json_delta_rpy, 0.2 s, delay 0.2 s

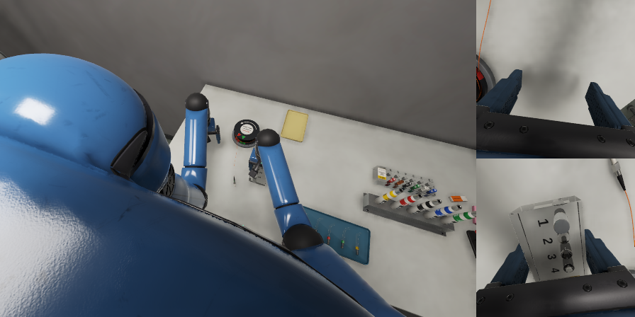R 435 176 842, 1 0 -100, -29 96 0, 74. L 398 439 875, 0 0 -100, -68 74 0, 94. Base. Camera 83 39 1606, 39 28 -88, 59 -81 0

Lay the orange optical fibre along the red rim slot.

{"right": {"position": {"x": -0.6, "y": 1.9, "z": -9.7}, "rotation": {"roll": 0.1, "pitch": 0.3, "yaw": 0.0}, "grip": 1.00}}
